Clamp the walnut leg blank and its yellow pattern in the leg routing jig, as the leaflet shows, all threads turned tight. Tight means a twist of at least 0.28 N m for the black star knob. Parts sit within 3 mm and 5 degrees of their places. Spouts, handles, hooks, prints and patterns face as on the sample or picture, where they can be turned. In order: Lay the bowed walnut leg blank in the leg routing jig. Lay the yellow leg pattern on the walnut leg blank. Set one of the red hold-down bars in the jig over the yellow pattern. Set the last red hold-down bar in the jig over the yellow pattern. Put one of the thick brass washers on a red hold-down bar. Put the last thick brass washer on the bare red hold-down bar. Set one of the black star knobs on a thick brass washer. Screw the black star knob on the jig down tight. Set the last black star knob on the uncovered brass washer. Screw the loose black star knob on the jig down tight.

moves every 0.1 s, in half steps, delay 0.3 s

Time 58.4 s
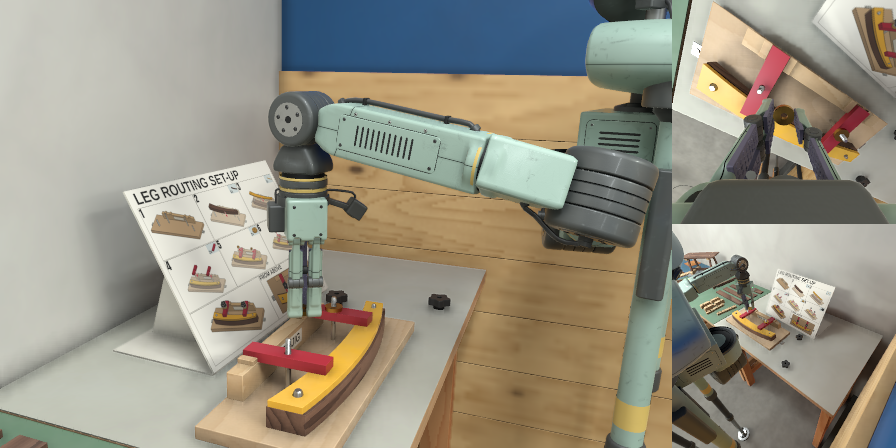C513 R491571443500600501481499598025e572526408

R496508499
hold
hold
hold
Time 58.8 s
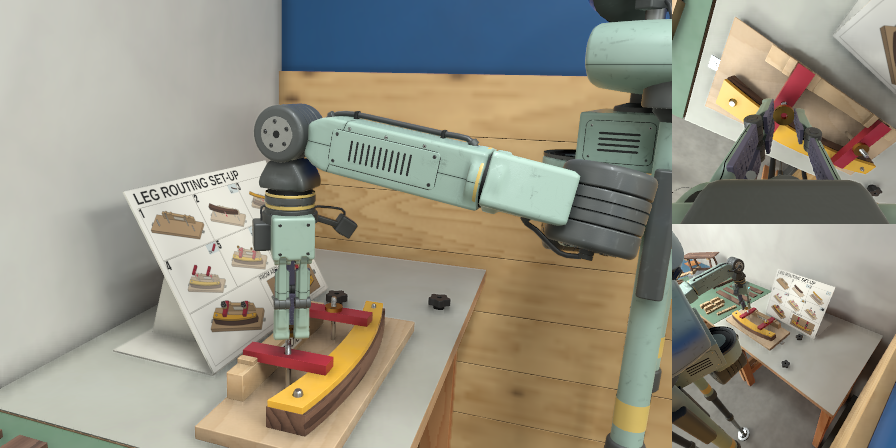C513 R488575436500600500481500598025e572529407

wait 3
R500502500
R498504499
R498506499
R498506499
R500510500
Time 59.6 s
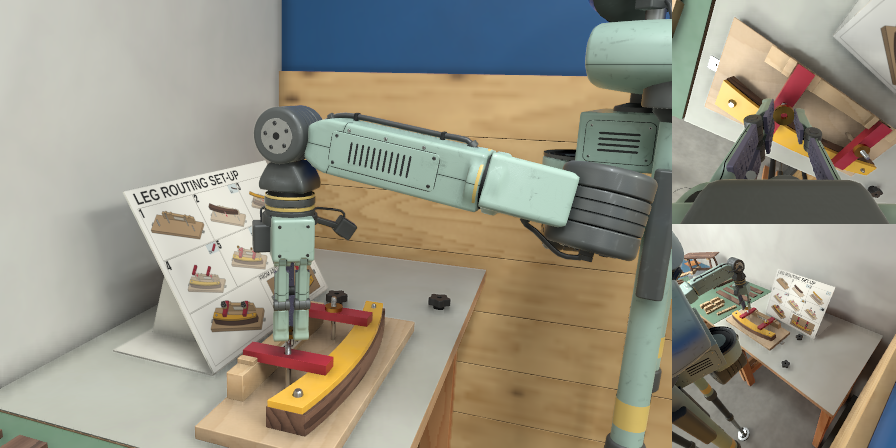C513 R487575436500600500481500598025e572530407

R500514500
R500520500
R500524500
R500520500
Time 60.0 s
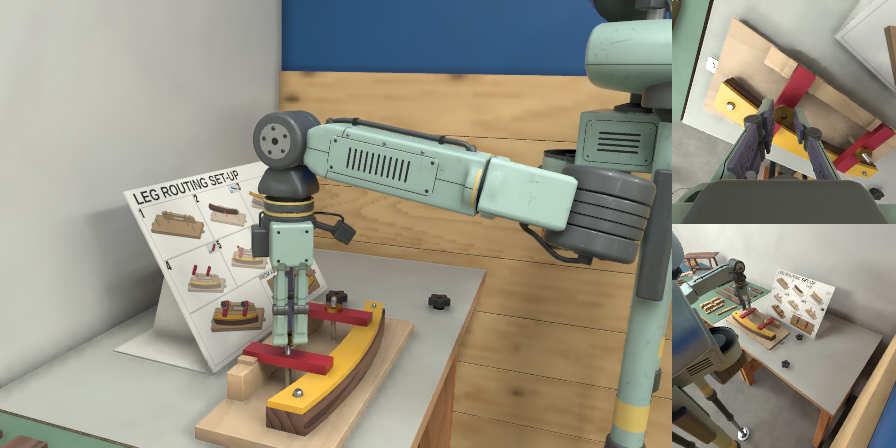C513 R487577436500600500481500598025e572530407

R500512500
hold
hold
R500500500500500500514
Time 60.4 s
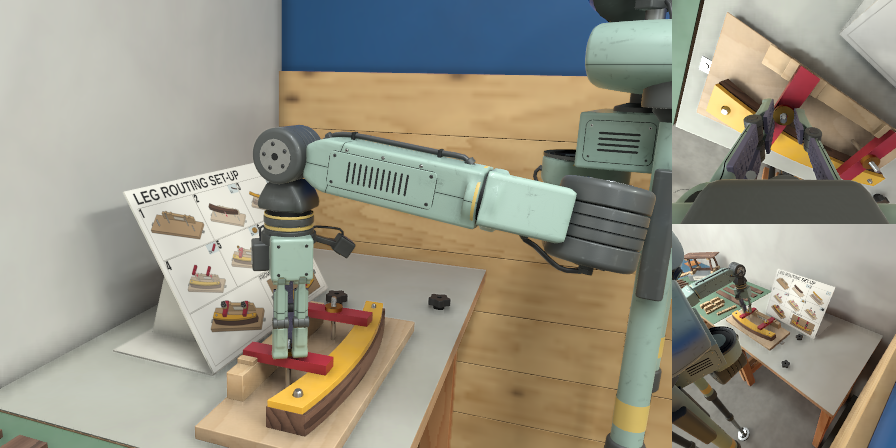C513 R487581436500600500481500598025e572533406

hold
hold
hold
hold
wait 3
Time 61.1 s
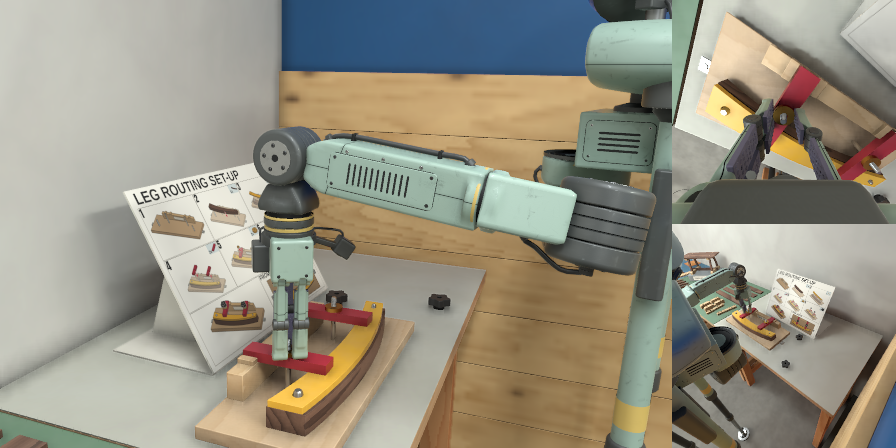C513 R487582436500600500481500598029e572533406

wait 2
R500490500e501486502
R499478502
R502462509499498502500
R500454523499494504510
